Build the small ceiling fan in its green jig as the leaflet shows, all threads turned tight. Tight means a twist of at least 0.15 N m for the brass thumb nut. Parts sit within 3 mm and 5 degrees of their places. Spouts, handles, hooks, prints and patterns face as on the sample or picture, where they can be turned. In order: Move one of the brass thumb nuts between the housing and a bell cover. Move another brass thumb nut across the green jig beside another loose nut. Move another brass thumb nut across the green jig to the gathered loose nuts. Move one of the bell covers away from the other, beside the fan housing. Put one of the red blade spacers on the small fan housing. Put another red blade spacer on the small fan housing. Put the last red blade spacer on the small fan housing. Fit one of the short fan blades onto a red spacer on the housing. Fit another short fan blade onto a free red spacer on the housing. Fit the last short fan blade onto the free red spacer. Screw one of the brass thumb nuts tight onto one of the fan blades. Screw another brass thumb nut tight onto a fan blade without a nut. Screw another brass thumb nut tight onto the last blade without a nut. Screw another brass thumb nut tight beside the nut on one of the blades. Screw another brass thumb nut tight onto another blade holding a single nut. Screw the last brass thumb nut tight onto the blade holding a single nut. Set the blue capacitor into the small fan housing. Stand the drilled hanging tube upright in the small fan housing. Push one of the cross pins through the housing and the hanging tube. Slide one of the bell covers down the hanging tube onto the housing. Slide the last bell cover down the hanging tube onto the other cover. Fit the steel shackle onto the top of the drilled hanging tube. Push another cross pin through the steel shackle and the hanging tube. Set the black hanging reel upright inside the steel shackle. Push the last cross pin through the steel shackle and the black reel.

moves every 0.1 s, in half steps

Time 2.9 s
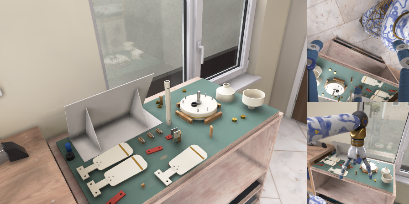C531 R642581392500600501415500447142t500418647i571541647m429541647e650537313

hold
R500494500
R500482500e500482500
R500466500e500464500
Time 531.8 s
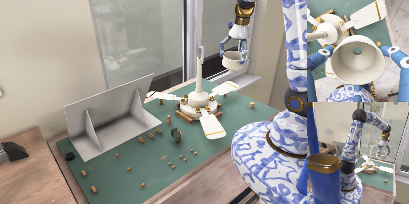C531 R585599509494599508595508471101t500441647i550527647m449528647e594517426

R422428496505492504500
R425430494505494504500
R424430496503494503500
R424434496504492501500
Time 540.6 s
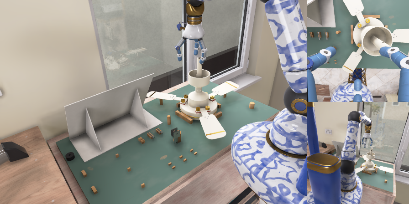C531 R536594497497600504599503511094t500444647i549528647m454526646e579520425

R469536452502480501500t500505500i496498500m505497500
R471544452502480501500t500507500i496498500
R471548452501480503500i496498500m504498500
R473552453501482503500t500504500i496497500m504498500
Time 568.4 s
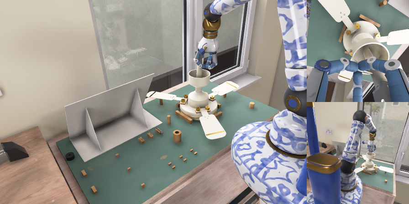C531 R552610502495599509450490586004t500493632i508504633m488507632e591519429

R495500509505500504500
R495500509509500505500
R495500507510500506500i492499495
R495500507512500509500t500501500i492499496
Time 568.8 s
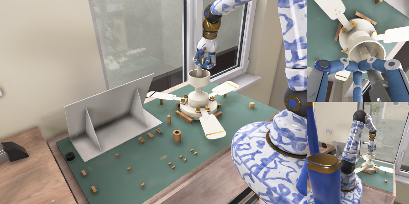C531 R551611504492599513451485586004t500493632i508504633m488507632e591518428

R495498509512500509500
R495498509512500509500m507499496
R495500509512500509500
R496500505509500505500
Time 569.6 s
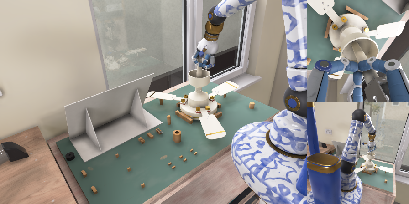C531 R549611506484596524452471583005t500493632i508504633m488507632e593517425

hold
Ri496499498m504499498
Rt500499500i499500500m500499500
Ri501500500m499500500
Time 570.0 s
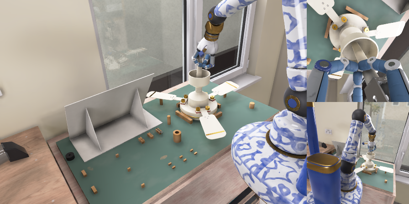C531 R549610506484596524452471583006t500492632i509504634m487507633e593517425

Rt500498500i501501500m498501500
Rt500498500i502502500m498502500
Rt500497500i503502500m498502500
Rt500493500i506504499m496503499
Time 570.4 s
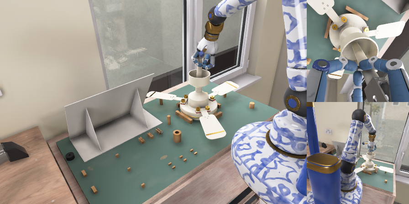C531 R549610506484596524452471583011t500489632i511506633m485508633e593517425

Ri505503499m498502499
Rm500501500
Rt500498500i501501500m502499500
hold
hold
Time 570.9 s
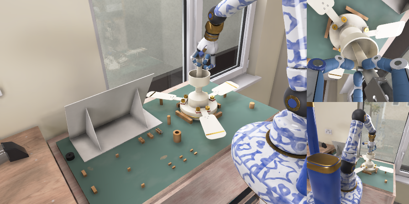C531 R549610506484596524452471583019t500484632i515508633m484509632e593517425

R505490491
R510482480
R506484464496504499500
R496496449493510495500t500498501i501501500m499501501
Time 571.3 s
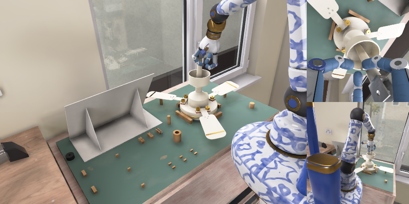C531 R551608502485596523453472584018t500483632i515508633m485509632e594516421

R480516436492514493500
R467532429492516493500t500497500i503502500m498501500
R458540426492516493500t500495500i504503500m496502500
R458544426492514493500t500498500i502501500m498501500
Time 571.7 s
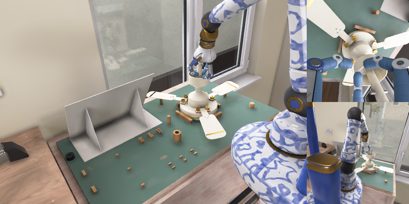C531 R543615485493598519463480591026t500479633i518511633m482510632e593515417

R458544426492514493500t500494500i506503500m494503500
R460542433491514495500t500498500i502501500m498501500
R464538439493512495500t500493500i506503500m494504500
R467534446495510496500t500499500i501501500m498501500
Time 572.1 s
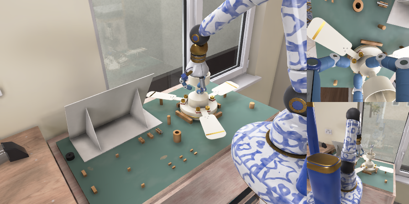C531 R535624471499599515471486595035t500474633i522513633m478513633e587516418

R472528455495508496500t500494500i506503500m494503500
R478524462495506496500t500499500i501501500m499501500
R481520467497506497500t500495500i504502500m496502500
R485516473497506497500
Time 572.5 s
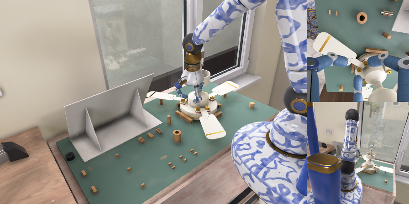C531 R530629463502599512475489596043t500470633i525515633m475515633e583517419

R489510485
hold
R500500500
hold
hold
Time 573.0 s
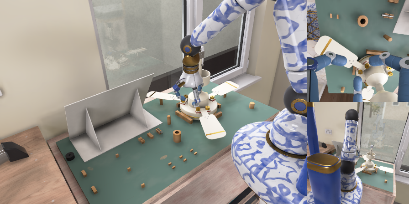C531 R529630462503599511476490597047t500468633i527515633m473515633e581518419

B500503500
B500508500
B500514500
B500519500
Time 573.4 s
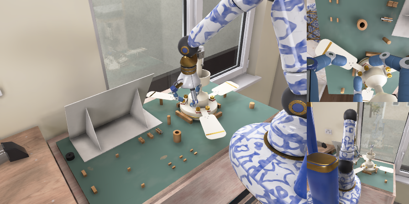C531 R526630460503599511476490597047t500468633i527515633m473515633e579518417

B500525500
B500530500
B500535501
B500538501
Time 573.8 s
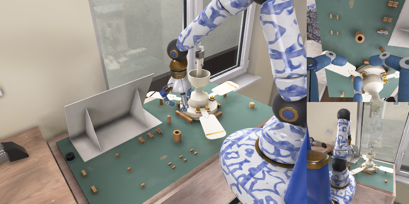C531 R515630452503599511476490597047t500468633i527515633m473515633e569518410

B500542500
B500546500
B500548500
B500551500
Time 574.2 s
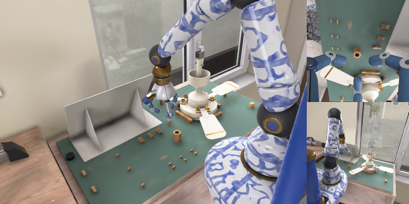C531 R501630442503599511476490597047t500468633i527515633m473515633e553518399

B500552500
B500553501
B500553501
B500553501
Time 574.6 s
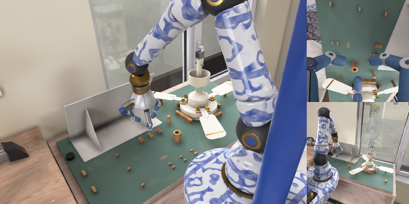C531 R483630428503599511476490596047t500468633i527515633m473515633e535518386

B500551500
B500550500
B499548500
B499545501
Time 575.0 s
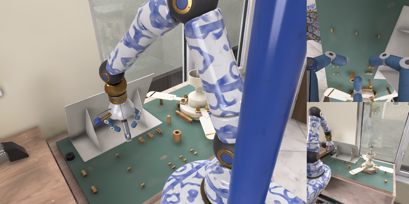C531 R463630414503599511476490596047t500468633i527515633m473515633e517518373

B500541500
B501538500
B500534500
B500528501
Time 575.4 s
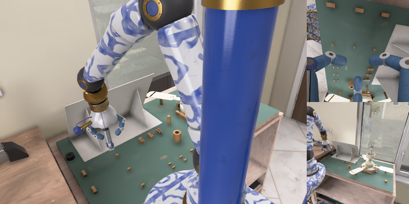C531 R451630405503599511476490596047t500468633i527515633m473515633e504518363

B500523500
B500518500
B500512500
B500507500
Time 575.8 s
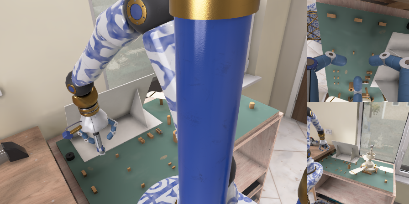C531 R445630401503599511476490596047t500468633i527515633m473515633e497518359

hold
hold
hold
R486512509500502500500
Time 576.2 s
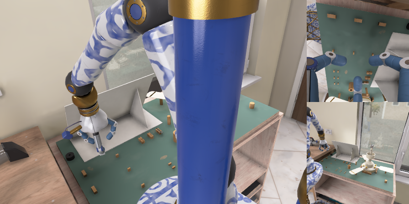C531 R445630401503599511476490596047t500468633i527515633m473515633e497518358

R469526518
R456538525499504497500
R450544530
R439552536500506500500
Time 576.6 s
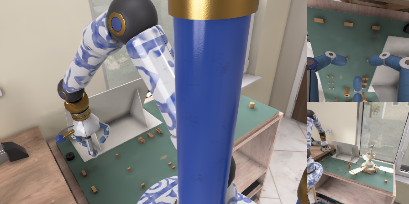C531 R437637406505599510478491597047t500468633i527515633m473515633e487524365

R431560539500506500500
R426564542499506497500
R425564543501508498500
R424564545500508500500
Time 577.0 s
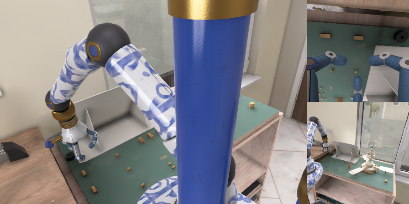C531 R419652416508599509484492598047t500468633i527515633m473515633e472539375

R427562544500506500500
R429558545500506500500
R431554544500506500500
R439546545500506500500
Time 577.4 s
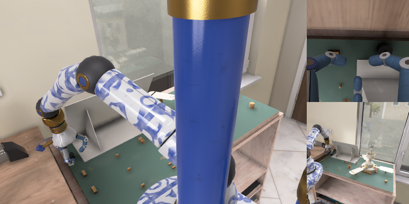C531 R405664425510599507488494599047t500468633i527515633m473515633e459559382

R447536546
R456524545502502501500
R467512541
R474506533
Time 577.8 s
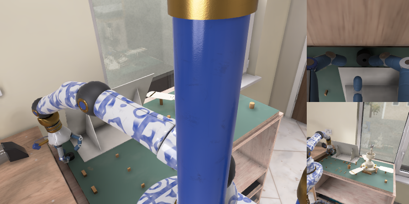C531 R396669434510599507490494599047t500468633i527515633m473515633e454578386

R482506525
R490504513
hold
hold
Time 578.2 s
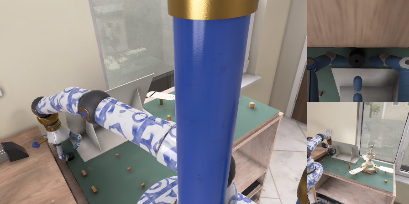C531 R394669437510599508490493599047t500468633i527515633m473515633e453585388

hold
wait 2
R498498499
hold
hold
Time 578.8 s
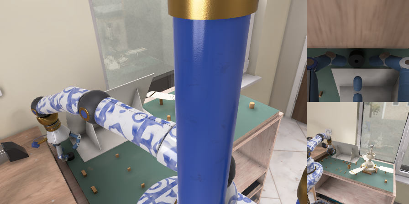C531 R394669437510599508490493599047t500468633i527515633m473515633e453585387

hold
R502510501
R502520501
R502524501
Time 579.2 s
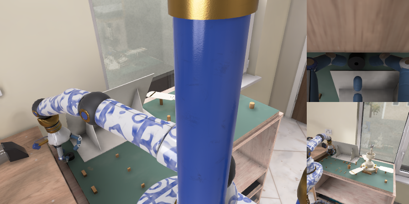C531 R394672437510599508490493599047t500468633i527515633m473515633e453586388

R501524498499500502500
R500522500
R500518500
R500510500
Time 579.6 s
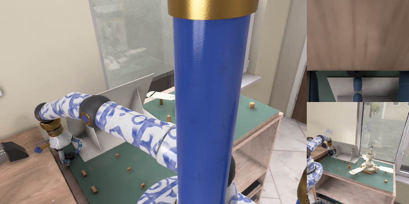C531 R394676437509599508490493599047t500468633i527515633m473515633e453589388

hold
hold
Rt500505500i495497500m505497500
Rt500510500i490494500m510494500
Rt500510500m510494500
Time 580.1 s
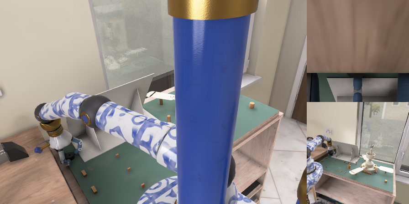C531 R394676437509599508490493599038t500473633i523513633m477513633e453589388

Rt500505500i495497500m505497500
Rt500500499i498499499m502499498
Rt500502497i495498496m505497496
Rt500505496i492496494m509495494
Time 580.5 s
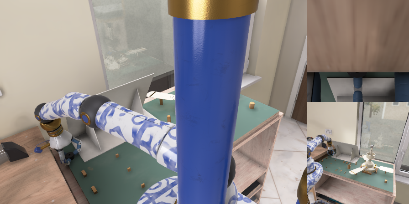C531 R394676437509599508490493599032t500475633i520511633m479512633e453589388

Rt500504497i494497496m507496496
hold
Rt500504499i495497498m506496497
hold
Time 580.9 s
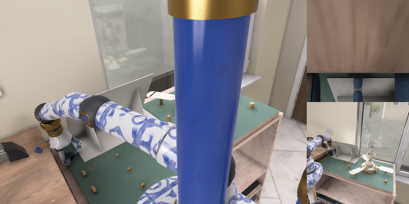C531 R394676437509599508490493599031t500475632i519511632m479512632e453589388

hold
R501490498
R503478497
R508470490
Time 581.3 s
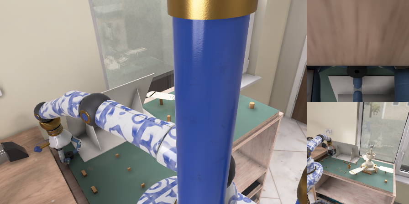C531 R395674436509599508490493599031t500475633i519511632m479512632e453587388

R514468482
R521468468
R532472457
R546472454502504501500
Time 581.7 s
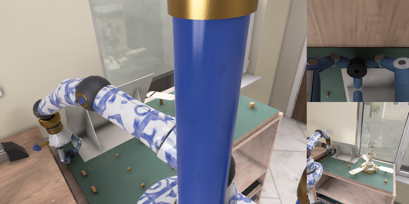C531 R399668430509599508490493599031t500475633i519511632m479512632e455571385

R561470455501508503500t500505497i494497496m507495496
R576464461502510505500i493496496m508494496
R588460468502510505500t500506497
R594458475502510505500e563410482
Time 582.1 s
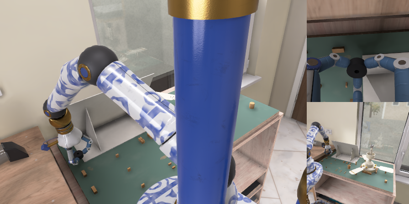C531 R414661422505599510496490599031t500475632i519511632m479511632e464549379

R596456480502512505500
R591458482502512505500
R589462481502510505500
R584464484501510503500
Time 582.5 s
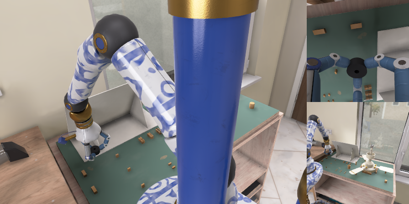C531 R431653418501599512504488599031t500475632i519511632m479511633e478533374

R578466488501510503500
R569468489501508503500
R563472488500506504500t500505497i495497497m507495496
R556476490501506503500t500504498i495497498m506496497
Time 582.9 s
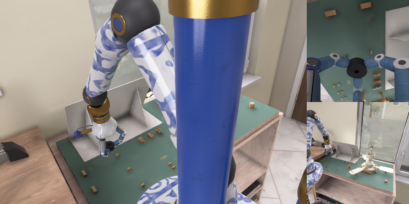C531 R447646415498599514511486599031t500475632i519511632m479511633e490524368

R550478492499506502500i496497498m505496497
R542480493499506502500
R533484494
R530486495502504501500
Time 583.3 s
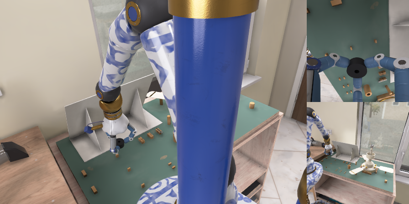C531 R458641413496599514515486598031t500475632i520510632m479511633e497519364

R527488496
R519492497500502500500
hold
hold
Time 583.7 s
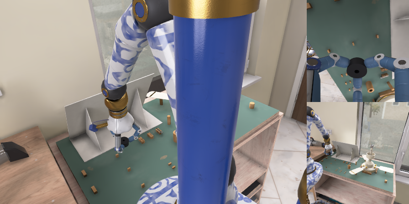C531 R461640412496599515517486598031t500475632i520510632m479511633e500518362

hold
hold
B500495500
B500487500
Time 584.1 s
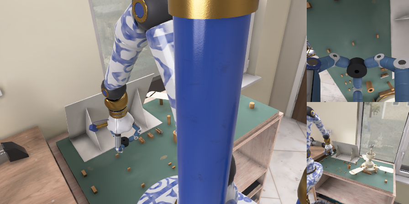C531 R462640413496599515517486598031t500475632i520510632m479511633e500518362

B500477500
B500468500
B500460500
B500454500
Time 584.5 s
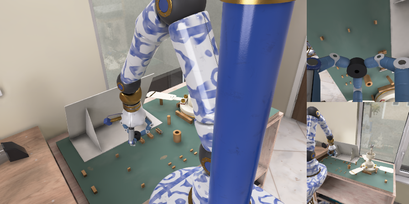C531 R474640422496599515517486598031t500475632i520510632m479511633e511518370

B500449500
B500444500
B500444500
B500443500
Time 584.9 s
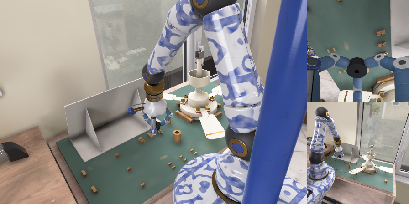C531 R493640435496599515517486598031t500475632i520510632m479511633e529518383

B500446500
B500449500
B500454500
B500461500
